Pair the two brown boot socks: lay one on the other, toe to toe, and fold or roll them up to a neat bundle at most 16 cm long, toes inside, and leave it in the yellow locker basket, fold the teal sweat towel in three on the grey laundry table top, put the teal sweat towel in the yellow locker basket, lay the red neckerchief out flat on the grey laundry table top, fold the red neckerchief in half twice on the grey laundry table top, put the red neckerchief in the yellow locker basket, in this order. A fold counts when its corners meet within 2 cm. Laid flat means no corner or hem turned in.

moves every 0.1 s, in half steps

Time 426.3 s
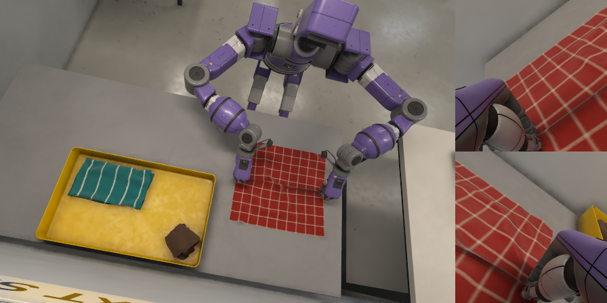C569 R543765321500600501483502402000t515543625i516556627m506544567r490541559e493711399 L628765307500600501518498598000t515460625i517448626m507456568r490460560e695703372

R500424496498500501500m500500497 L502424495497500499500m500500497r500499497
R499402489495500503500m500500497r500501498 L501404488496498500500m500500497
R498396474490500503500m500501498r500501498 L498396474492498502500r500499498
R495404460487500502500m500501498e512456487 L495404460487500502500m500499498e489464492
R491410446484500504500r500501499e517458485 L493408445483500502500r500498499e482466491
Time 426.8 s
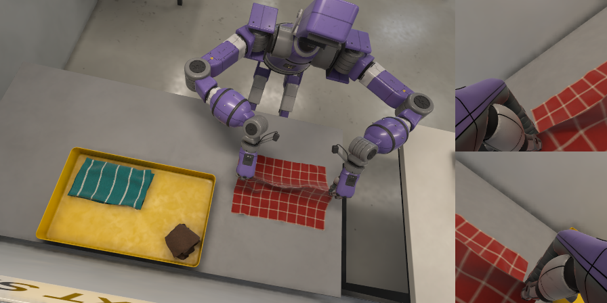C569 R542741316499600495483495402000t515543625i516556627m506545563r490542556e494702397 L628742302499600495517505598000t515460625i517448626m507456564r490458556e694695372

R490412440482500505500e520466483 L491412437479500504500e478472488
R492418435479500504500e524472481 L491418433479500504500
R490424427475500504500 L490424427475500504500
R485440418471500506500 L488440419471500506500
R485458409469500505500 L485458409469500505500
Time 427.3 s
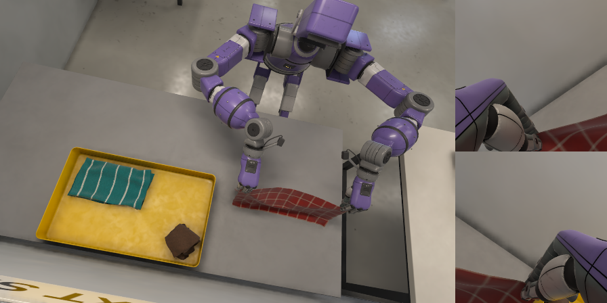C569 R539720296495597475483475405000t515543625i516555627m506545563r490543556e501695392 L625720282496597475516526595000t515460625i517448626m507455563r490457555e687690368

R484478403465500506500 L483478401467500506500
R482494397462500506500e535522471 L483494396462500506500
R482504397462500506500e539524471 L484504398462500506500e452528473
R484508407465500506500e546528468 L484506407465500506500e451530469
R488508428471500506500e541526475 L486506429471500506500e456528475
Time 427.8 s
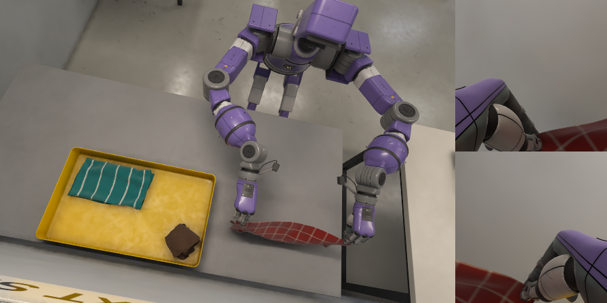C569 R534717270490585448485447417000t515542626i516555626m506545563r490543556e512699384 L620717255491584447515554583000t515460625i517448626m507455563r490457555e674695360

R492508453481500503500 L492508453481500503500
R495504478489500501500 L495504478489500501500
hold
R500500500498500501500 L502502499498500501500
hold
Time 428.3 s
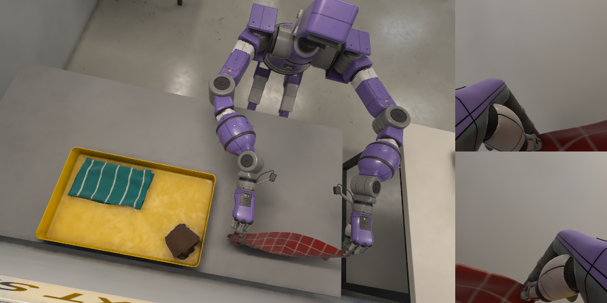C569 R533717263489580440486439422000t515542626i516554626m506545563r490543556e516702381 L619718248490579440514561578000t515460625i517448626m507455563r490457555e670698358

hold
R500502500
hold
hold
hold
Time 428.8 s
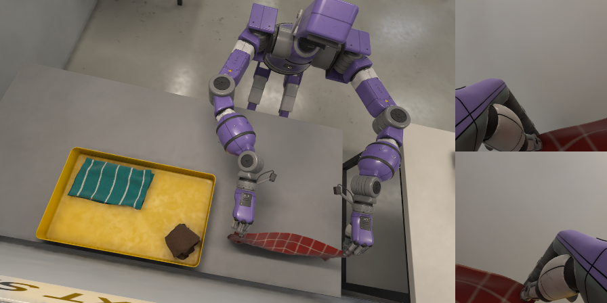C569 R533718263489579440487439422000t515542626i516554626m506545563r490543556e516702381 L619718248490579440514561578000t515460625i517448626m507455563r490457555e670698358

hold
hold
hold
hold
hold
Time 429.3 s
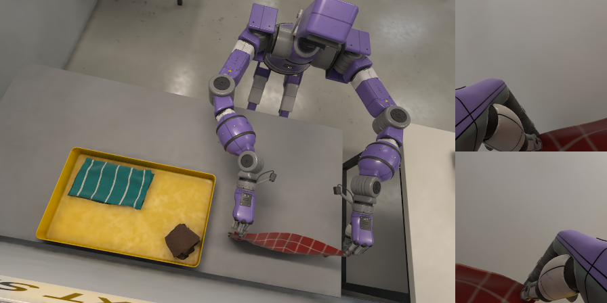C569 R533718263489579440486439422000t515542626i516554626m506545563r490543556e516702381 L619718248490579440514561578000t515460625i517448626m507455563r490457555e670698358

hold
hold
hold
hold
hold
